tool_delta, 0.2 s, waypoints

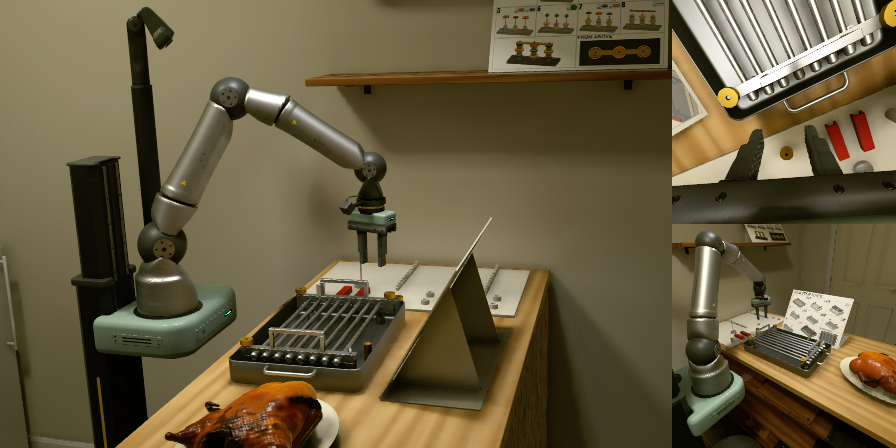R 66 547 1955, -1 100 0, -79 -1 61, 42. Base. Camera 690, -1 23 97, 100 4 0

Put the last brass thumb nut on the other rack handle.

R457499529501499468500
